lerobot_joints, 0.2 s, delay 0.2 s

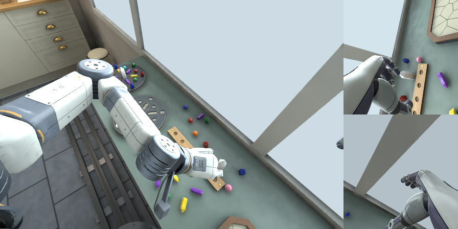R joints 93 20 -65 84 57 -97 54, 641 -63 395, 0 0 -100, 100 0 0, 96, tips 15 -12 123, 21 106 124, 4 106 125, -13 107 122, -28 104 102. L joints 68 45 -88 135 28 -77 44, 442 88 141, 27 22 -94, -71 70 -4, 41, tips 15 -7 121, 16 -82 117, 6 -43 75, -10 -40 66, -21 -39 60. Torso joints 720. Camera 276 11 632, 35 49 -79, 81 -59 -1
{"right_j1.pos": 93.4, "right_j2.pos": 20.5, "right_j3.pos": -65.0, "right_j4.pos": 83.9, "right_j5.pos": 57.5, "right_j6.pos": -96.9, "right_j7.pos": 54.4, "right_grip.pos": 100, "right_thumb_x.pos": 14.9, "right_thumb_y.pos": -12.0, "right_thumb_z.pos": 123.1, "right_index_x.pos": 21.1, "right_index_y.pos": 105.6, "right_index_z.pos": 124.2, "right_middle_x.pos": 3.9, "right_middle_y.pos": 106.3, "right_middle_z.pos": 125.3, "right_ring_x.pos": -12.6, "right_ring_y.pos": 106.7, "right_ring_z.pos": 121.6, "right_little_x.pos": -28.1, "right_little_y.pos": 104.4, "right_little_z.pos": 102.2, "left_j1.pos": 68.0, "left_j2.pos": 44.6, "left_j3.pos": -88.3, "left_j4.pos": 135.3, "left_j5.pos": 28.0, "left_j6.pos": -76.7, "left_j7.pos": 43.6, "left_grip.pos": 42, "left_thumb_x.pos": 15.5, "left_thumb_y.pos": -7.3, "left_thumb_z.pos": 120.9, "left_index_x.pos": 15.7, "left_index_y.pos": -82.5, "left_index_z.pos": 116.8, "left_middle_x.pos": 6.0, "left_middle_y.pos": -43.4, "left_middle_z.pos": 74.8, "left_ring_x.pos": -10.1, "left_ring_y.pos": -40.2, "left_ring_z.pos": 66.2, "left_little_x.pos": -21.5, "left_little_y.pos": -39.0, "left_little_z.pos": 60.0, "t1.pos": 719.8}

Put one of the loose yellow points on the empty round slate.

{"right_j1.pos": 93.6, "right_j2.pos": 20.4, "right_j3.pos": -65.0, "right_j4.pos": 83.7, "right_j5.pos": 57.5, "right_j6.pos": -97.0, "right_j7.pos": 54.3, "right_grip.pos": 100, "right_thumb_x.pos": 14.9, "right_thumb_y.pos": -12.0, "right_thumb_z.pos": 123.1, "right_index_x.pos": 21.1, "right_index_y.pos": 105.6, "right_index_z.pos": 124.3, "right_middle_x.pos": 3.9, "right_middle_y.pos": 106.3, "right_middle_z.pos": 125.3, "right_ring_x.pos": -12.6, "right_ring_y.pos": 106.7, "right_ring_z.pos": 121.6, "right_little_x.pos": -28.1, "right_little_y.pos": 104.3, "right_little_z.pos": 102.2, "left_j1.pos": 62.6, "left_j2.pos": 40.5, "left_j3.pos": -94.2, "left_j4.pos": 134.6, "left_j5.pos": 18.0, "left_j6.pos": -76.0, "left_j7.pos": 46.0, "left_grip.pos": 27, "left_thumb_x.pos": 16.2, "left_thumb_y.pos": -19.0, "left_thumb_z.pos": 106.5, "left_index_x.pos": 16.1, "left_index_y.pos": -73.8, "left_index_z.pos": 107.7, "left_middle_x.pos": 6.1, "left_middle_y.pos": -43.4, "left_middle_z.pos": 74.7, "left_ring_x.pos": -10.1, "left_ring_y.pos": -40.3, "left_ring_z.pos": 66.8, "left_little_x.pos": -20.5, "left_little_y.pos": -38.4, "left_little_z.pos": 60.1, "t1.pos": 718.6}
